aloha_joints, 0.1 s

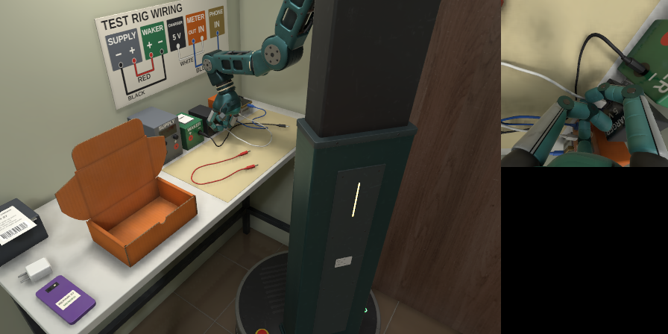R joints -37 15 65 -1 -107 -1, 361 215 28, 17 14 -98, 76 61 22, 16, tips 0 29 104, 9 5 133, -8 5 133. Torso joints 817. Base. Camera -744 390 641, 80 -20 -57, -24 -97 -1
[-0.651, 0.263, 1.130, -0.009, -1.874, -0.024, 0.11, 0.000, 0.029, 0.104, 0.009, 0.005, 0.133, -0.008, 0.005, 0.133, 0.817, 0.000, 0.000, 0.000]

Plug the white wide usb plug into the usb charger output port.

[-0.649, 0.261, 1.135, -0.011, -1.875, -0.026, 0.01, 0.000, 0.029, 0.104, -0.002, -0.001, 0.125, 0.003, -0.001, 0.125, 0.817, 0.000, 0.000, 0.000]
